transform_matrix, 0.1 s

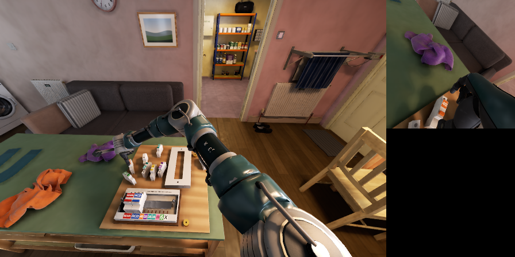R 709 -60 910, 1 7 -100, 98 -18 0, 39, tips 15 9 124, 15 84 125, 6 43 74, -10 40 66, -21 39 60. Base. Camera 122 -57 1491, 61 -49 -63, -63 -78 0
matrix: 0.176 0.984 0.012 0.709 0.982 -0.176 0.067 -0.060 0.068 0.000 -0.998 0.910; gripper: 0.039; thumb: 0.015 0.009 0.124; index: 0.015 0.084 0.125; middle: 0.006 0.043 0.074; ring: -0.010 0.040 0.066; little: -0.021 0.039 0.060
base: 0.000 0.000 0.000

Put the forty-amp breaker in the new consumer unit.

matrix: 0.193 0.981 0.017 0.707 0.978 -0.194 0.074 -0.060 0.076 0.003 -0.997 0.892; gripper: 0.035; thumb: 0.015 0.013 0.124; index: 0.015 0.079 0.125; middle: 0.006 0.044 0.073; ring: -0.010 0.040 0.065; little: -0.021 0.039 0.059
